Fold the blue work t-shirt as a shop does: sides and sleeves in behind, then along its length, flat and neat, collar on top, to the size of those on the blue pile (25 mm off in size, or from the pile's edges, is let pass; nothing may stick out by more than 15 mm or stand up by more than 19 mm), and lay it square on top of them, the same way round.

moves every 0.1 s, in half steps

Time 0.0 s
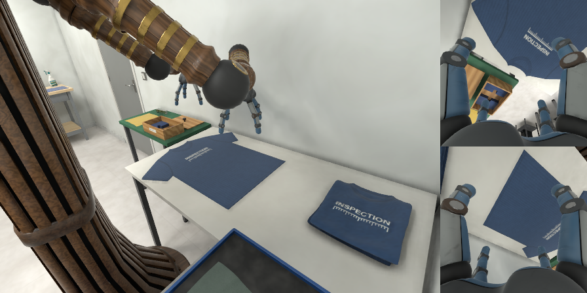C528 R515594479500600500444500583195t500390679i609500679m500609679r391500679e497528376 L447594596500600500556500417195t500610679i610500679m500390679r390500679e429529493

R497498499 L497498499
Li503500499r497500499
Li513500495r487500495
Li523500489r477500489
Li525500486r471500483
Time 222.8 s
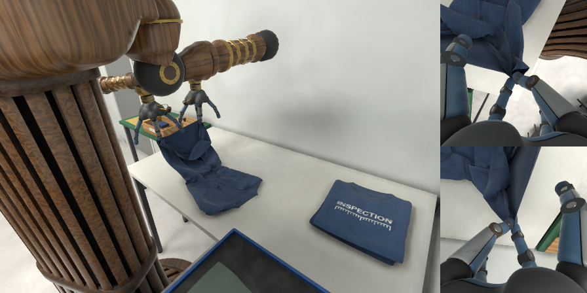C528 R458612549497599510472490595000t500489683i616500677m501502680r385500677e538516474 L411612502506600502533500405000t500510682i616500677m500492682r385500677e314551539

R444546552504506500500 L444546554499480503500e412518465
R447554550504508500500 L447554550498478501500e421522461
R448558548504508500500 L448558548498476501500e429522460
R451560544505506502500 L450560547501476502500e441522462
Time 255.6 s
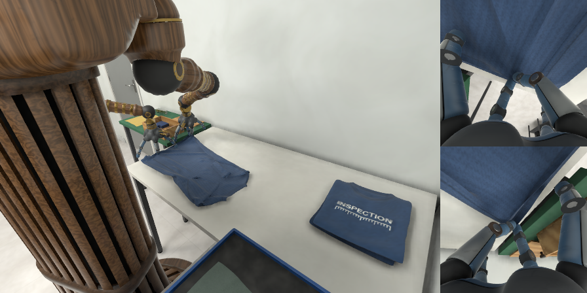C528 R431660611494594534451468581000t500494680i615500677m501508683r384500677e480552502 L381668567496599510539510409000t500511679i625500672m499493682r374500672e293561527

Lt500516500i513500491m501476498r486500490
Lt500508500i509500493m500487499r490500492
Lt500501499i507500494m500496500
Lt500498500i505500496
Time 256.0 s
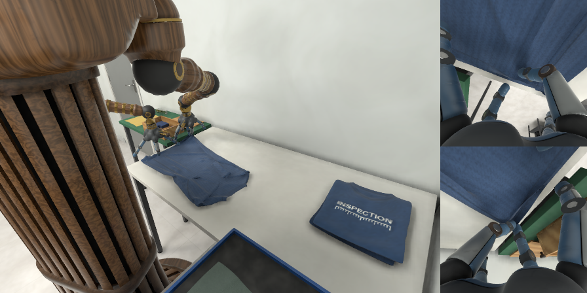C528 R431660611494594534451468581000t500494680i615500677m501508683r384500677e480552502 L381668567496599510539510409034t500527679i643500659m500473678r355500659e293561527

hold
Lm500502500
Lm500501500
hold
Lt500503500m500497500
R501492497 L501492497
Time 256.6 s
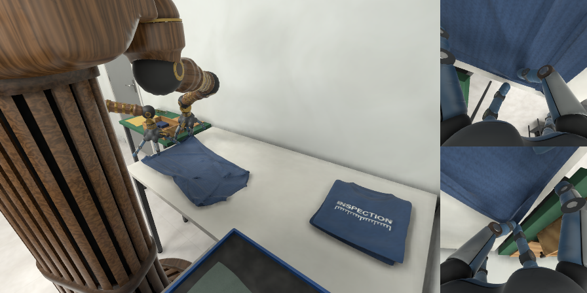C528 R431660611494594534451468581000t500494680i615500677m501508683r384500677e480552502 L381668567496599510539510409031t500525679i646500657m500475679r354500658e293561527

R503488497 L501482497
R502486495498500501500 L501476497
R500486494 L502472495
R500484494 L502470495
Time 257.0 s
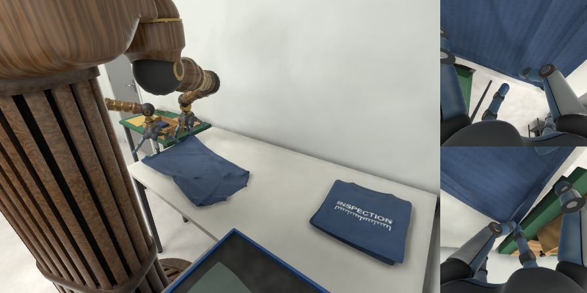C528 R431658611494594533451468581000t500494680i615500677m501508683r384500677e481551502 L381665567496599510539511409036t500528679i646500657m500472679r354500658e292559527

R500482494 L501468493e499482507
R499482492499500498500 L502466488497504499500e497478508
R499480492497498499500 L501462482497510499500
R494476490496498502500 L501456471496512500500
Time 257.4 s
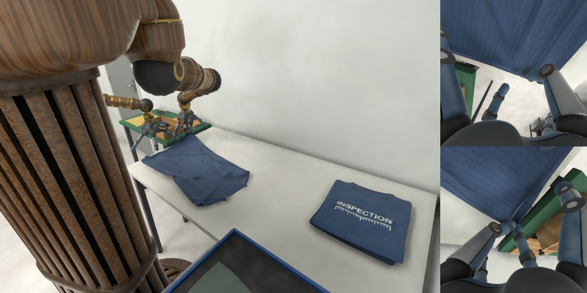C528 R431655610495595532451469581000t500494680i615500677m501508683r384500677e483549502 L382657565497600509536509407036t500528679i646500657m500472679r354500658e289554528

R489474485494496502500 L500454459496514500500
R483476479492496501500 L500454448496516500500
R478474472492496501500e492486506 L499456442496516500500e486474497
R471474467493496503500e495484504 L500462444495516498500e487476499
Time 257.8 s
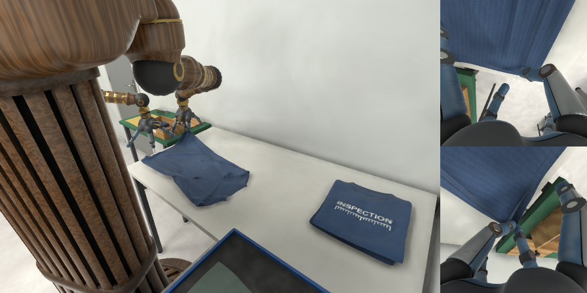C528 R427650606493596527449473581000t500494680i615500677m501508683r384500677e484546503 L381647555498600506525507403036t500528679i646500657m500472679r354500658e285549527

R470476465493496503500 L501470445493516499500e488480498
R467488464492494501500 L501478452494514500500e493490499
R466494466492494501500 L500482459496512502500e496494500
R464504465492494501500 L501486461498510501500e496494500
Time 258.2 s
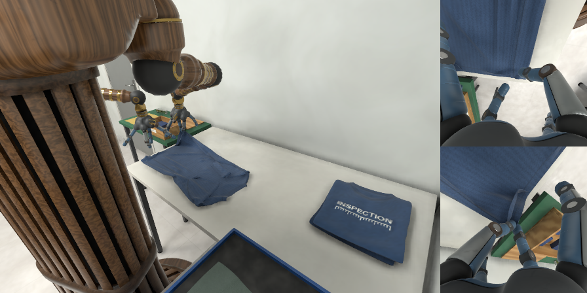C528 R420647599490597522446477581000t500494680i615500677m501508683r384500677e484543503 L381642544499600503514503401036t500528679i646500657m500472679r354500658e282545526

R463512463494494502500 L502488462497510499500
R463518463496494502500 L501488465497510499500
R466522465496494500500 L501490467498510501500
R469524472496494500500 L502492469498508501500
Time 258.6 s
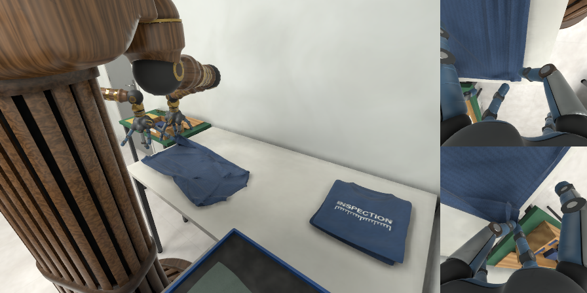C528 R411651592489598518443479579000t500494679i615500677m501508683r384500677e482546503 L381639537500600502506502400036t500528679i646500657m500472679r354500658e280544525

R476524478496494500500 L501492471498508501500
R482526482496494500500 L502492473498508501500
R485528485 L503494475498508501500
R488528488500498500500e476516499 L502496480497508499500
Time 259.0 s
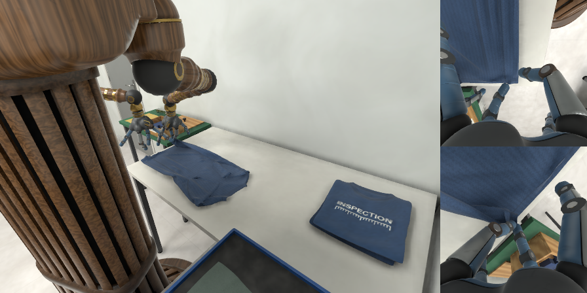C528 R406657588489598514440482578000t500494679i615500677m501508683r384500677e477550503 L381638531500600501500501400036t500528679i646500657m500472679r354500658e280544525

R494526490500496500500 L501496482497508499500
R494524492 L502498484498506501500
R495524493500498500500 L503498486500504500500
R498514496 L502498490500502500500
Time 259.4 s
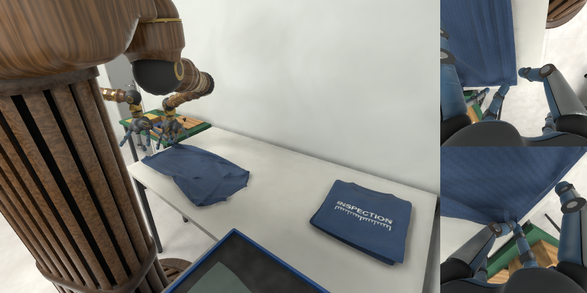C528 R405663587489598513438482577000t500494679i615500677m501508683r384500677e474553502 L381638528500600500495500400036t500528679i646500657m500472679r354500658e280544525

hold
hold
hold
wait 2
R509486496498510501500
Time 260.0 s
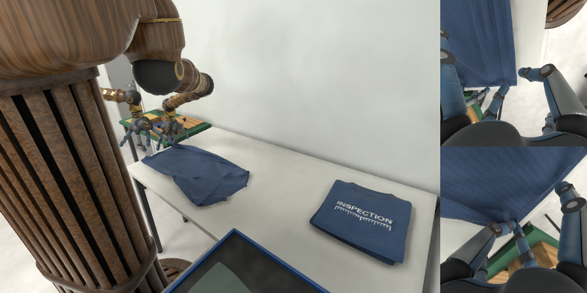C528 R405664587489598514438482576000t500494679i615500677m501508683r384500677e474553502 L381638528500600500495500400036t500528679i646500657m500472679r354500658e280544525

R518476497497522503500
R521472498498526505500
R521474498498526505500e519490499
R519476499498528505500e513488501 Le504494505
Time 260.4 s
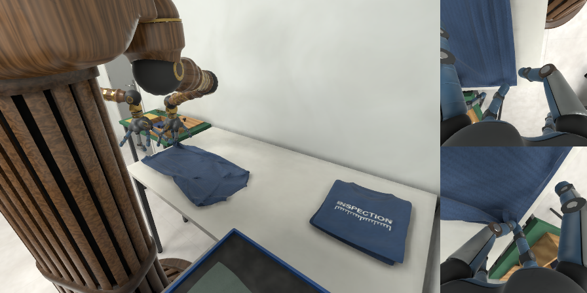C528 R409659587488598514454482587000t500494680i615500677m501508683r384500677e479551502 L381638528500600500495500400036t500528679i646500657m500472679r354500658e280544525

R516478498496528506500e511492500
R516480498496528506500e511496500
R516482498496530506500
R514486496496530506500
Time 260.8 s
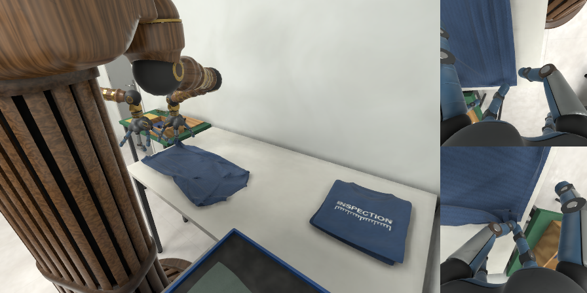C528 R411655587487598514472483594000t500494680i615500677m500508683r384500677e484548502 L381638528500600500495500400036t500528679i646500657m500472679r354500658e280543525

R512486497496530506500
R510488498495530504500
R510488498495532504500
R510490498496534506500e504496498
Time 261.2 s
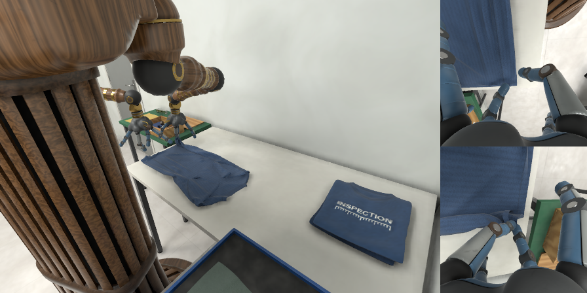C528 R414653587487598514499486599000t500494680i615500677m499508683r384500677e486548501 L381638528500600500495500400036t500528679i646500657m500472679r354500658e280543525

R509490496496534506500
R509490496496534506500
R509490496496534506500
R508492499496534506500
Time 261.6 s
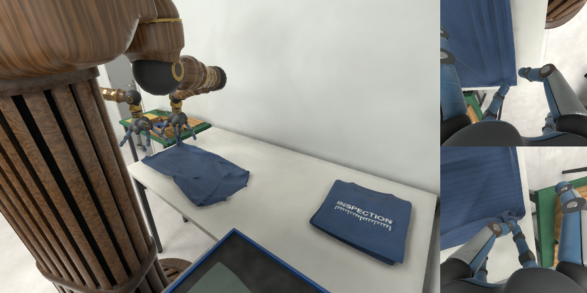C528 R416651587486598514526490596000t500494680i615500677m498508683r384500677e489547501 L381638528500600500495500400036t500528679i646500657m500472679r354500658e280543525

R506492498496534506500e498500501
R506494498496536506500
R506494498496536506500
R505496496496534506500
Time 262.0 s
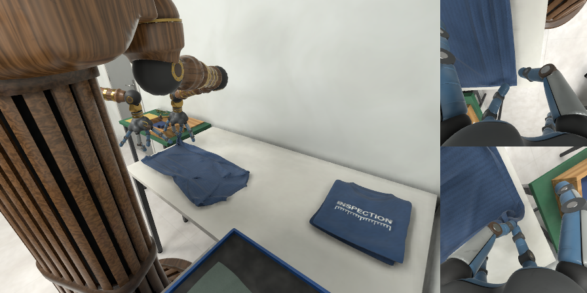C528 R417650587486598515548494587000t500494680i615500677m498508683r384500677e490547500 L381638528500600500495500400036t500528679i646500657m500472679r354500658e280543525

R505496496496534506500
R503496497494534507500e493502503
R498498496495536504500
R497498497495536504500
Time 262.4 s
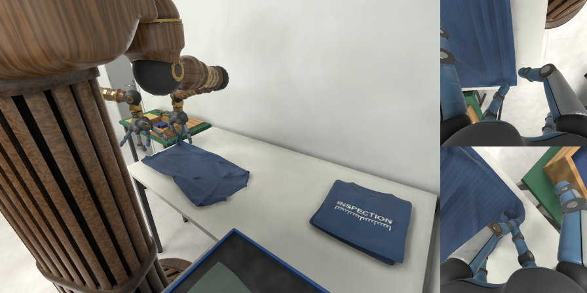C528 R417650588486598515572500569000t500496679i615500677m493507682r384500677e491547500 L381638528500600500495500400036t500528679i646500657m500472679r354500658e280543525

R495500493496534506500
R498500494498536505500
R497500493497536503500
R495500493497536503500e488502503
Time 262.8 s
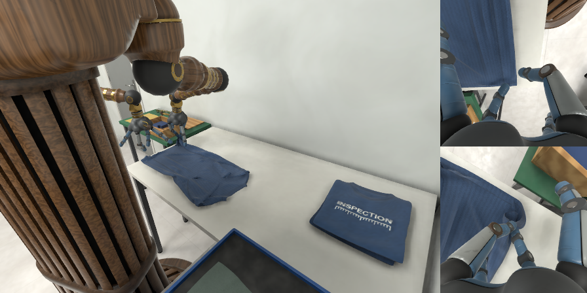C528 R416650587486598516588505546000t500496679i615500677m493507682r384500677e491549500 L381638528500600500495500400036t500528679i646500657m500472679r354500658e280543525

R493500494497534503500e488500503
R493502494497534503500e486502504
R495502493498534505500
R493502494498532505500
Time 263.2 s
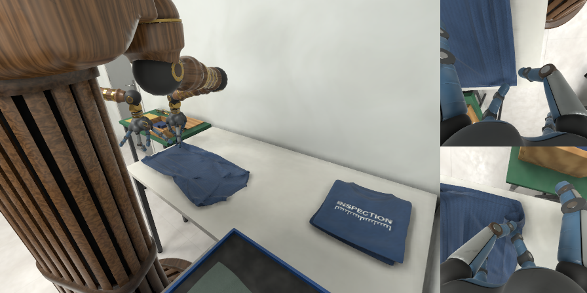C528 R415651586488598517597508524000t500496679i615500677m492507682r384500677e490549500 L381638528500600500495500400036t500528679i646500657m500472679r354500658e280543525

R492504492497530503500
R488506492497530503500
R486510493497530503500
R482514492496530502500e468508507
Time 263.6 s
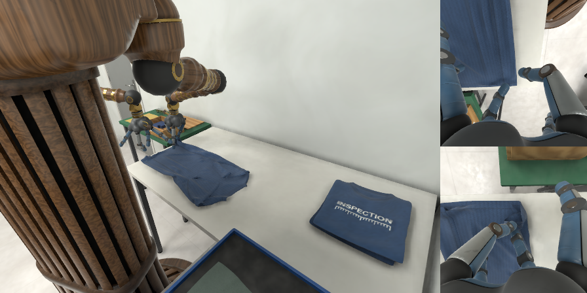C528 R412653585489598517599512497000t500497678i615500677m491507682r384500677e488551500 L381638528500600500495500400036t500528679i646500657m500472679r354500658e280543525

R480518493496530502500
R481518495498528501500
R480520493498524501500
R482518494497518499500
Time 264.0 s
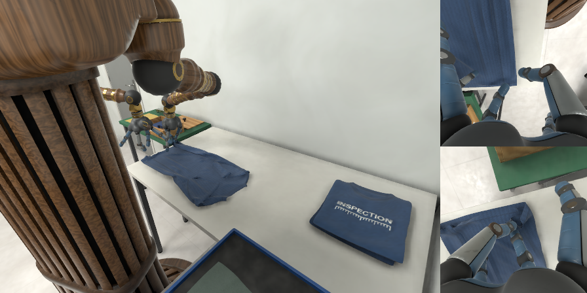C528 R407658584492598516596512476000t500497678i615500677m491506682r384500677e481553501 L381638528500600500495500400036t500528679i646500657m500472679r354500658e280543525

R484518494497514499500
R486518493499510498500
R488518492498508496500
R489518494498506496500
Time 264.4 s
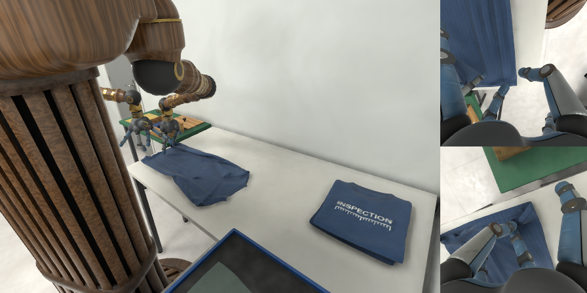C528 R404662583495599515594510467000t500497678i615500677m491506682r384500677e475556501 L381638528500600500495500400036t500528679i646500657m500472679r354500658e280543526

R490516496498506496500
R493510494
R498502496
hold
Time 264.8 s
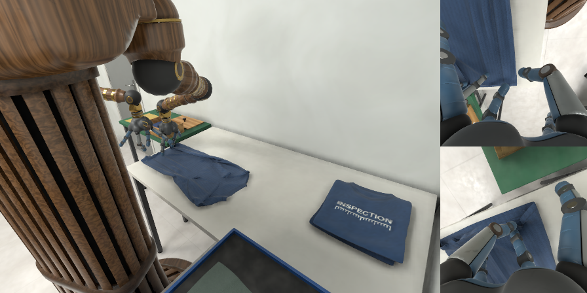C528 R403665583497599514593508465000t500497678i615500677m491506682r384500677e472557501 L381638528500600500495500400036t500528679i646500657m500472679r354500658e280543526

hold
hold
hold
R493498499500502500500e478496505
R486498502499504498500
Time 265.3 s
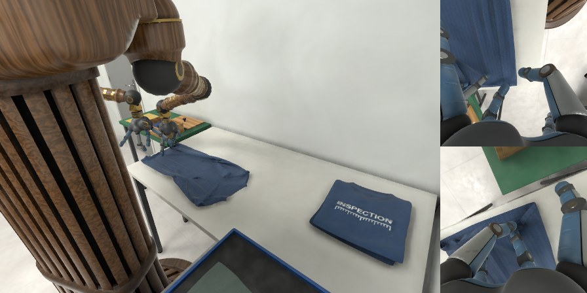C528 R402665583497599514593507464000t500497678i615500677m491506682r384500677e471557502 L381638528500600500495500400036t500528679i646500657m500472679r354500658e280543525

R482496503501506497500
R484496502
R492496501502502499500
hold
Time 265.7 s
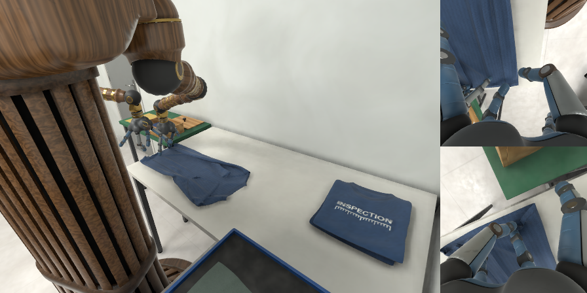C528 R399665585499599514592506462000t500497678i615500677m491506682r384500677e466556502 L381638528500600500495500400036t500528679i646500657m500472679r354500658e280543526

hold
hold
hold
R500498496t500519486i503500499m505463475r498500499
Rt500500497i514500493m506482488r486500492
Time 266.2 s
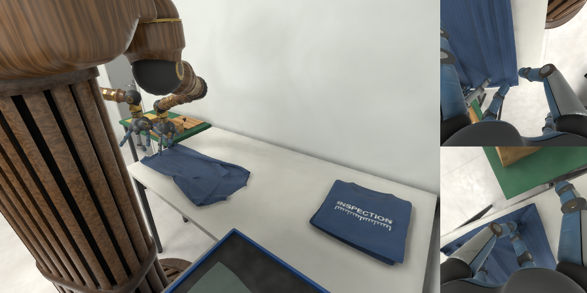C528 R399665584499599514592506462000t500497678i617500676m490506682r383500677e466556502 L381638528500600500495500400036t500528679i646500657m500472679r354500658e280543526

Rt500488499i522500488m506509498r483500491
Rt500484502i517500490m508517500r478500486
Rt500480502i516500489m512523501r481500487
Ri510500492m508517499r486500489
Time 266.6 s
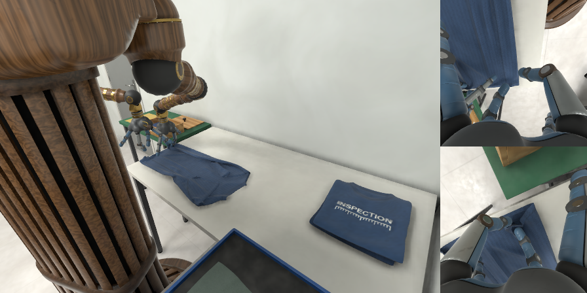C528 R399665584499599514592506462023t500478679i639500664m499521681r358500661e466556502 L381638528500600500495500400036t500528679i646500657m500472679r354500658e280543526

Rt500495500i510500492m503506498
Rt500501500m500499499
Rr497500497
Rm499498500
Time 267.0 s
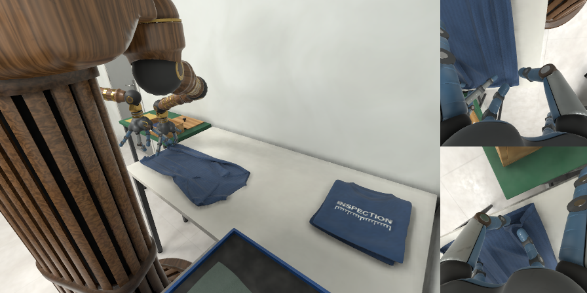C528 R399665584499599514592507462026t500477679i645500659m500523679r356500660e466556502 L381638528500600500495500400036t500528679i646500657m500472679r354500658e280543526

hold
hold
R503480497498500501500m500498499r498500498
R503462497t500505497i499500500m500492496r499500499
R507454497497500499500t500502500i501500499m500498500r498500498
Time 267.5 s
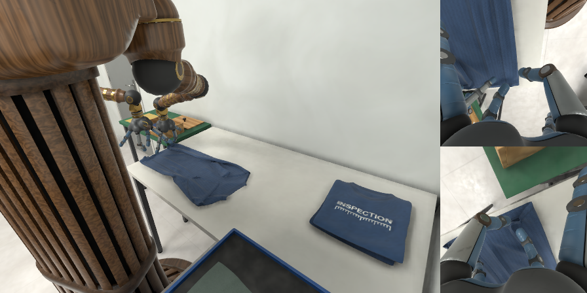C528 R399660584499599514592506462020t500480678i643500660m500519677r357500661e468555503 L381638528500600500495500400036t500528679i646500657m500472679r354500658e280543526

R508454494t500504498i501500499m500495498
R514454492497500499500t500508496i500500499m500489494r501500500e513474505
R520454492496500500500t500500501i504500496m500501501r497500497e520474502
R536456492496500500500t500501500i503500497m500498499r497500497e529478501
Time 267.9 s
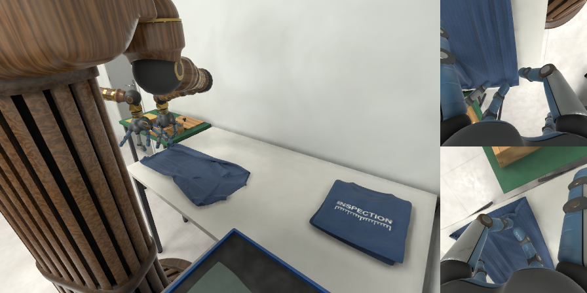C528 R403650583499599511592505462011t500484677i640500663m500514675r360500663e473549504 L381638528500600500495500400036t500528679i646500657m500472679r354500658e280543525

R551458492496498500500t500504498i501500499m500494497r498500499e539480499
R567456489494498500500t500497501i505500495m500505502r494500495e550478496
R576460484493498499500t500500501i504500496m500500501r496500496e557482491
R578464478493496499500t500502499i501500499m500498499r501500501e560484488
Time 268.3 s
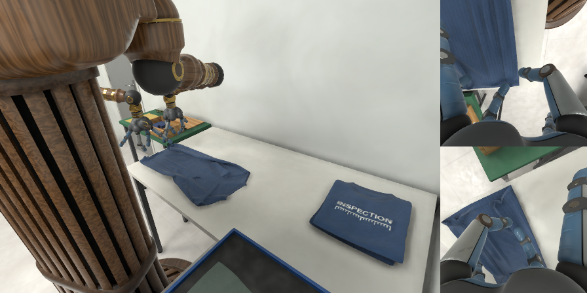C528 R415642581500600508593504463013t500483677i639500663m500515676r356500660e486544502 L381638528500600500495500400036t500528679i646500657m500472679r354500658e280543525

R576472470493496499500t500506497i497500503m500492496r508500506e562488483
R573480463494494500500t500496502i503500497m500505503r497500498e563490480
R569484458496490500500i506500495m500509505e562490478
R571488451495486498500i508500493e565492473
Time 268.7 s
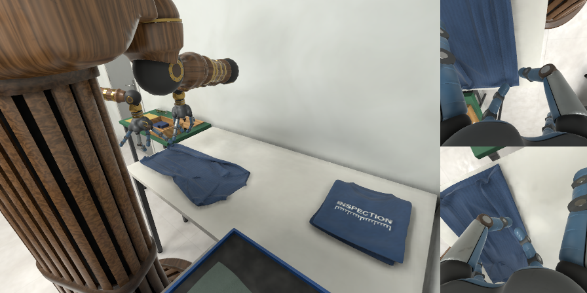C528 R433637572500600505595502469017t500481678i641500662m500517678r356500659e502540497 L381638528500600500495500400036t500528679i646500657m500472679r354500658e280543525

R574490443495480498500t500498501i507500494e566492470
R579490439495476498500e570490464
R580492436493472499500i502500498e573490457
R579494435494470500500e568490456
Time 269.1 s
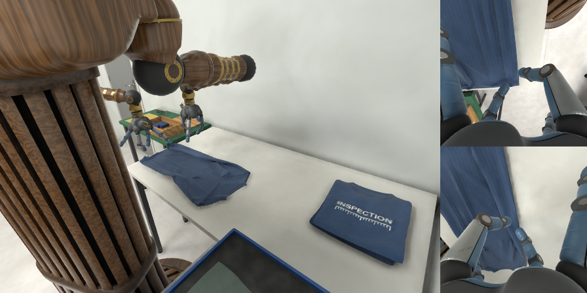C528 R450636559500600502599500488020t500480679i646500658m500520679r354500658e519537488 L381638528500600500495500400036t500528679i646500657m500472679r354500658e280543525

R578496433496470500500e567492453
R575496432497472499500e565490449
R570498429497472499500e564488445
R564502425497472499500e560492442
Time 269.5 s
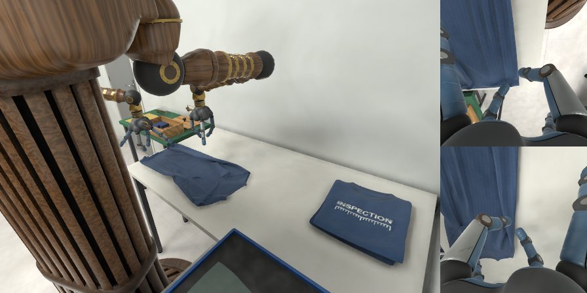C528 R464635546500600501600500507020t500480679i646500657m500520679r354500658e535534475 L381638528500600500495500400036t500528679i646500657m500472679r354500658e280543525

R559506419498474501500e559490439
R555510414498474501500
R549512410497472499500
R542514409497472499500
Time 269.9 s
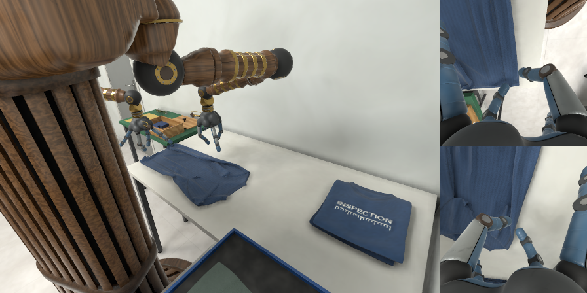C528 R477637525500600501595499531020t500480679i646500657m500520679r354500658e548532461 L381638528500600500495500400036t500528679i646500657m500472679r354500658e280543525

R538516408497474499500e542490439
R535520407497474499500e536492441
R529520410498476501500e533490443
R529520414498478501500
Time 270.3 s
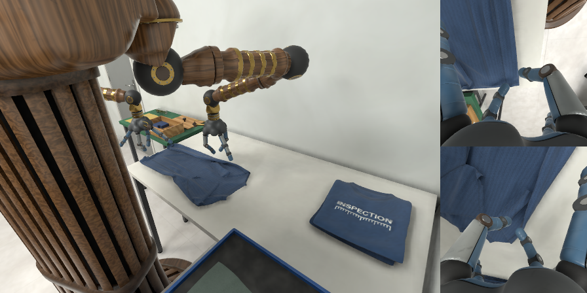C528 R484642506500600501587500549020t500480679i646500657m500520679r354500658e557530446 L381638528500600500495500400036t500528679i646500657m500472679r354500658e280543525

R527520419498478501500
R524524423498480501500
R521526426499482498500e517498458
R519530427499484498500e512502462
